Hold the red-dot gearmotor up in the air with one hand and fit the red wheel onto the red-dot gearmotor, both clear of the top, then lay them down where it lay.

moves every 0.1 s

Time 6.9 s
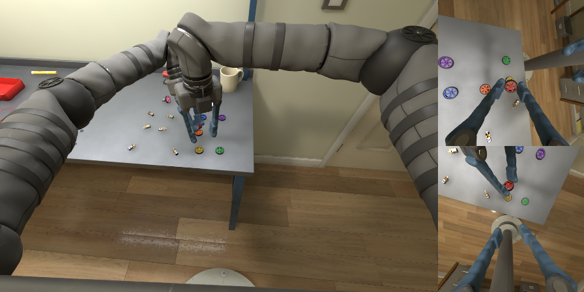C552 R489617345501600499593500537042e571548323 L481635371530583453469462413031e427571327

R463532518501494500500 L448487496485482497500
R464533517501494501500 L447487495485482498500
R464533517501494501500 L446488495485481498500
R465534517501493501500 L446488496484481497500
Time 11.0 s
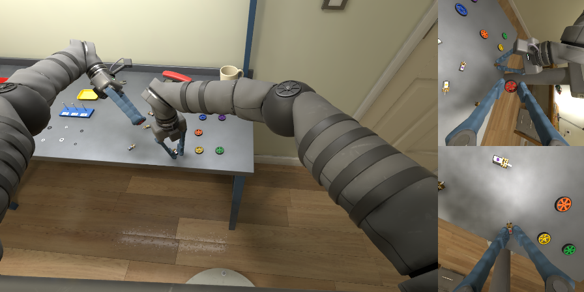C552 R464657358500600500583500555010e533567319 L438625368562558447507428431031e407570321

R501490500501499500500 L506501499500500499500
R502480500504497501500 L514501498500500498500
R506469502509495503500 L524501497501500496500
R510465502513492505500 L531501496502500495500
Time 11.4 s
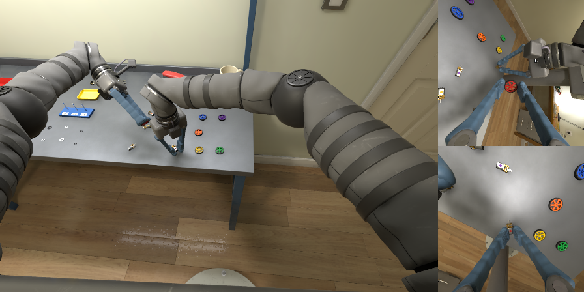C552 R465650358498600507581498558010e537563320 L443625367563556447505428430031e405571320

R515465501516490507500 L535501496503500494500
R519468500518489508500 L538501496503500494500
R522471499518489508500 L538502495503500494500
R525474499518489508500 L538501495503500493500e497520493
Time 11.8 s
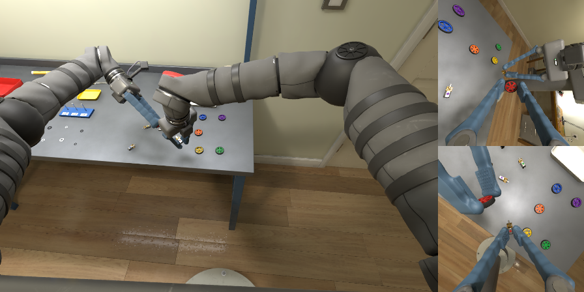C552 R471640358488596526574491566010e554553324 L455626365566554448500431428031e402575318

R527478499518489507500 L538501495503500493500e500521493
R528481499518489507500 L537502495503500493500
R524485499516490506500 L532501496503500493500
R518489498512492505500 L525501497503500494500
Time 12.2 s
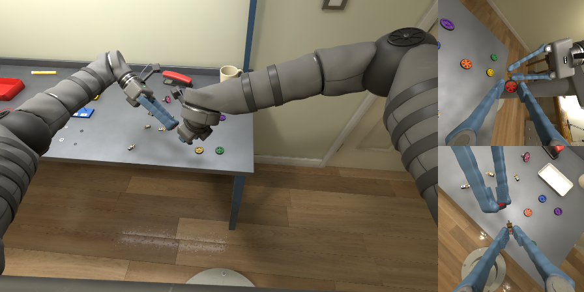C552 R479634358477588542567483572010e571548323 L466626364570550449494433426031e403582316

R512493498508495503500 L516500498
R506496499 L509501499
R503498500 L504500500500500499500
hold
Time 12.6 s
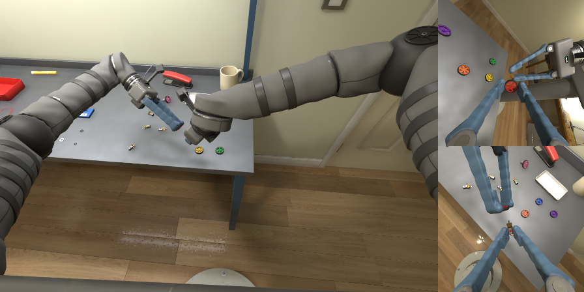C552 R482632358474585546565480573010e577547323 L470626363571549450493434425031e403584315

hold
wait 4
L504500499
L508500499
L512500499
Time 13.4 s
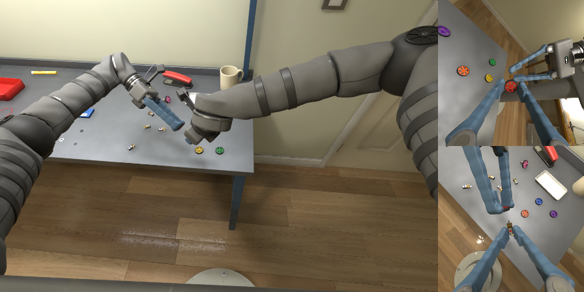C552 R482632358474585546565480573010e577547323 L471626363571549450493434425031e403584316

L513500499
L511502498
L509503497
L506503496
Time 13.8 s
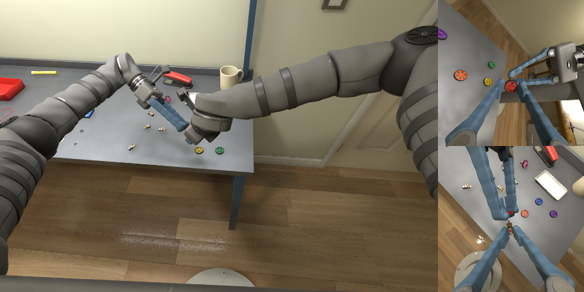C552 R482632358474585546565480573010e577547323 L474627363571549450493434425031e405585316

L504502497
hold
L501501500
hold
hold
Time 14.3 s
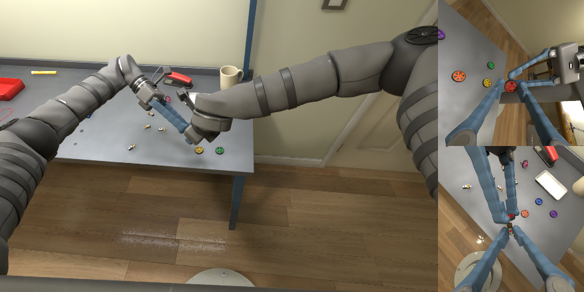C552 R482632358474585546565480573010e577547323 L475627362571549450493434425031e404586315

L501501499
L502501499501501499500
L502502498
R500499500 L503502498
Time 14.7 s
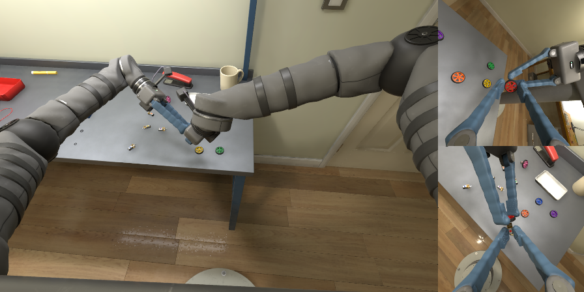C552 R482632358474585546565481573010e577547323 L476628362571549450491435425031e405586315

R499498501501499501500 L503502498500500500500
R498497502 L504502497
R496496503 L505503496
R495496503502499501500 L505504496499501500500
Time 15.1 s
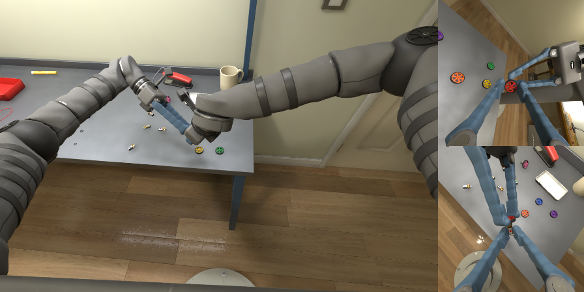C552 R482632358473585546565481574010e577547322 L476628361572549450492435424031e404587315

R495495503 L506504495
hold
hold
R495495504
L506504496
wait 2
R494494504 L507504495
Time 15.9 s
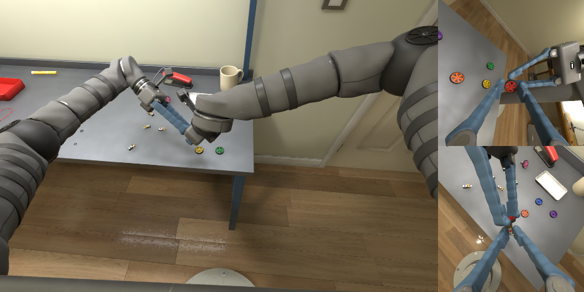C552 R482633358474585546565480574010e577547323 L476628361571549450492435425031e405587315

L508504494
L508505494499500500500
L508505494
L508505494500500500500
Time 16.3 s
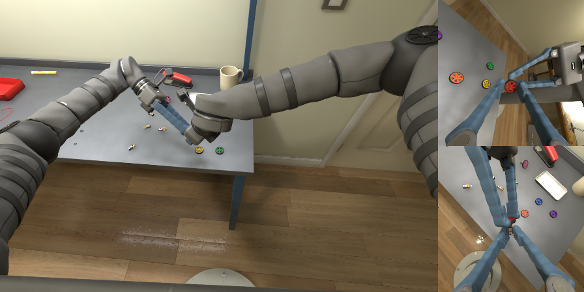C552 R482632358474585546565480574010e577547323 L477628361572549450492434425031e404587315

R493494505502499502500 L509505494500500501500
hold
L509505494499501500500
hold
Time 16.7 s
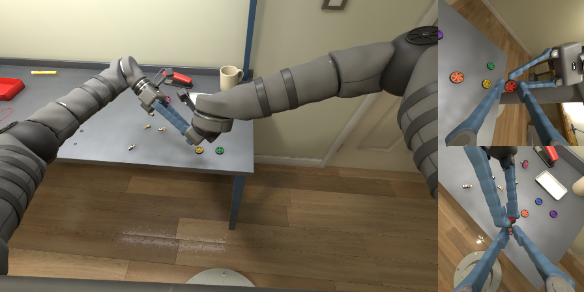C552 R482633358474585546565480574010e577547323 L477628361571550451493435425031e404587314

hold
hold
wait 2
R493493505 L510506493500502500500
L511507492
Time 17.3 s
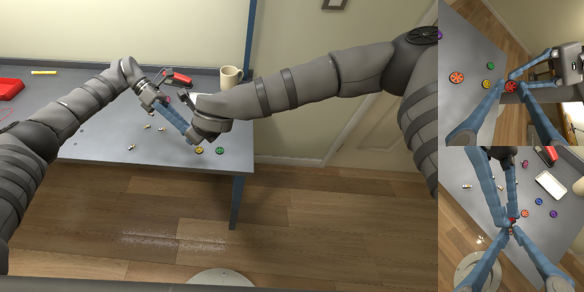C552 R482633358474585546565480574010e577547323 L477629361571550450493435425031e404587315

hold
hold
L508506493499501499500
hold
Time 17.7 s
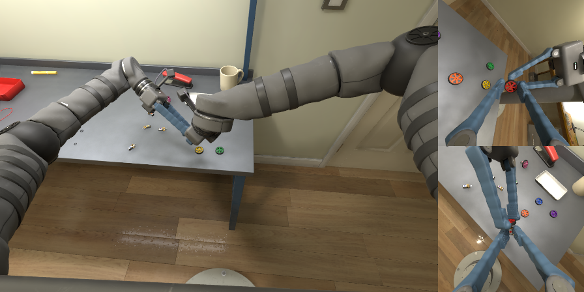C552 R482633358474585546565480574010e577547322 L478629360571550450492435424031e404587315

L508505493499500499500
L508505494498500499500
R493493506
L509505494499501500500
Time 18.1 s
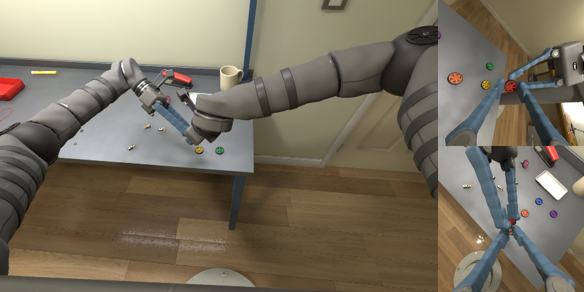C552 R482633358474585546565480574010e577547323 L478629360572548450492434425031e404588314

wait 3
R494494504 L506505495
R496496503501499501500 L504504496500501500500
R498498502501500501500 L502502498
R499499501500500500500 L501501499500500500500
R500501500500501500500 L500500500
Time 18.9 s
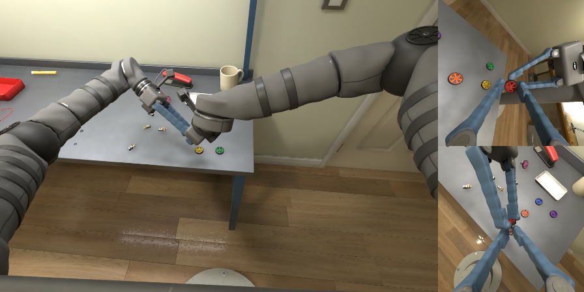C552 R482632358473585546565480574010e577547322 L478629360571549450492435425031e404587314

R501502499499501500500 L499500501
hold
hold
hold
R501501500 L499499500501500500519
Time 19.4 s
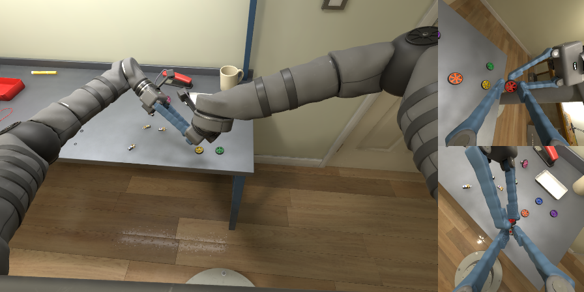C552 R482633358474585546565481573010e577547323 L478629360571549450492434425031e405587315

R501500500 L500500500
hold
hold
hold
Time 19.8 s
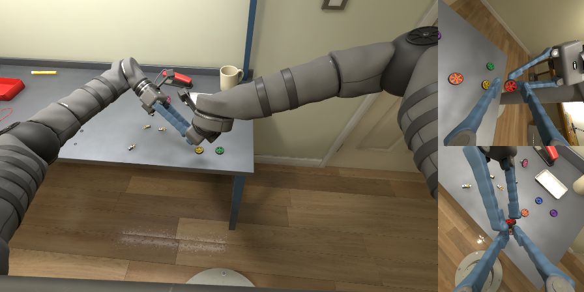C552 R482633358474585545565481573010e577547322 L478629360571549450492435424050e404588314

hold
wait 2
R499500500 L494496503
R497501500 L485492507
R491504501498503500500 L470485511
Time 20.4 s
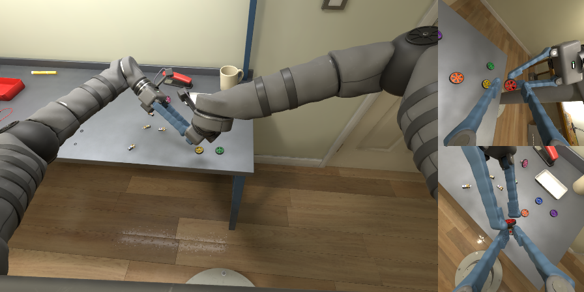C552 R482633358474585546565481573010e577547323 L476628361571549450492435424050e404586315

R483508501495506501500 L457481511
R471516501491510501500 L447480507
R462524502488513502500 L441482501
R459534501486515502500 L439486493
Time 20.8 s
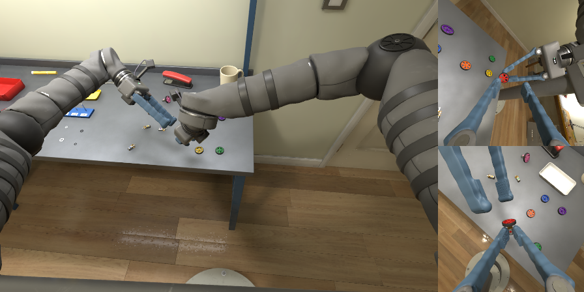C552 R474637358477589540572488568010e567551324 L461622364571549450492435424050e399580315

R463542501486515502500e455540499 L440489489
R473542500488513502500 L449492487
R483537499491510502500 L460494489
R491528499 L475496492
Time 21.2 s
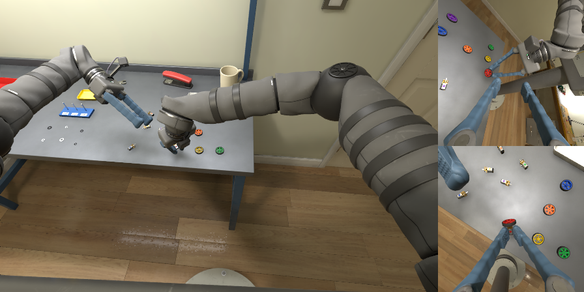C552 R465649359481593531581497558010e555563323 L445619361572549451492435424050e389575310

R496520499 L487498495499500500500
R499513500
R500508500 L499500499
hold
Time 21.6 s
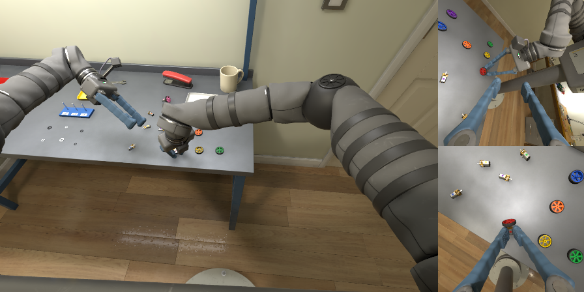C552 R463655358481594529583500555010e553567323 L440619359572549450492435425050e388575309

hold
hold
hold
R500500500499500500516
hold
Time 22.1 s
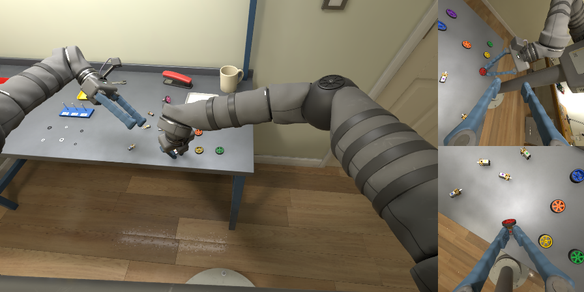C552 R463656358481594529583500555010e553567323 L440619359572549450492435425050e388575309

hold
hold
hold
R501502502
R501499501
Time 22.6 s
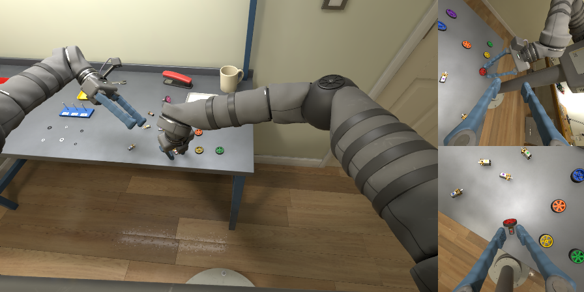C552 R463656358481594528583501555025e553567323 L440619359572549450492435425050e388575309

R502493500
R503483499
R503472496
R504462495
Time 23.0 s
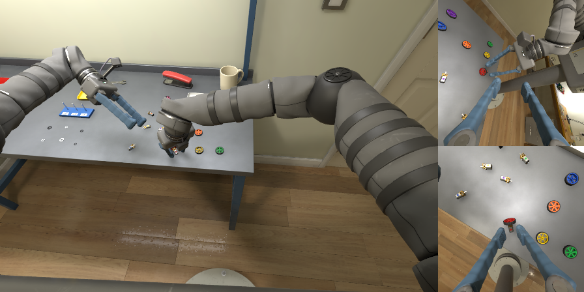C552 R464650358481594529583500555026e554564323 L440619359572549450492435425050e388575309

R504456494
R504456493
R503462494e508477501
R503474496
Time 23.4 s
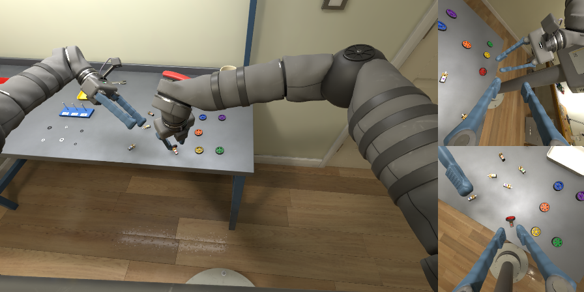C552 R465636356481594529583500555026e557554324 L440619359572549450492435425050e388575309

R502485498
R501494499
hold
hold
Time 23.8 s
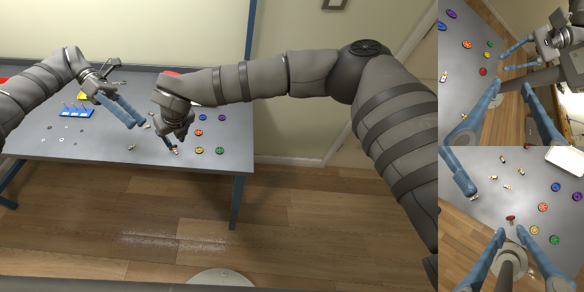C552 R466634355481594528583500555026e558553324 L440619359572549450492435425050e388575309

hold
hold
hold
hold
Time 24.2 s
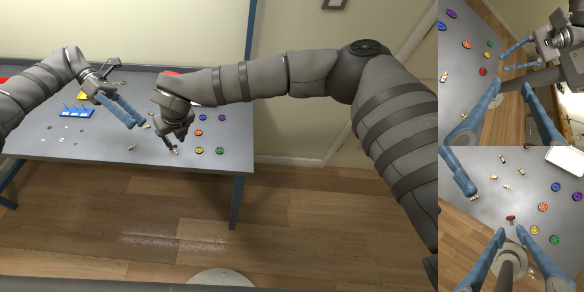C552 R466634355481594528583500555026e558553324 L440619359572549450492435425050e388575309

hold
hold
hold
hold
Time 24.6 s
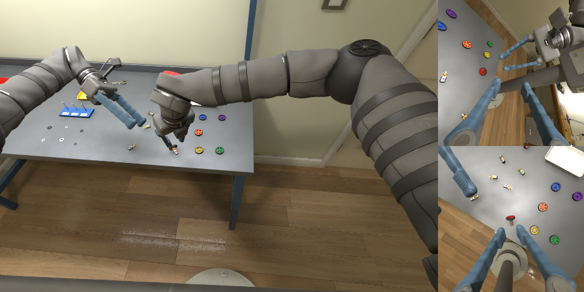C552 R466634355481594528583500555026e558553324 L440619359572549450492435425050e388575309

done
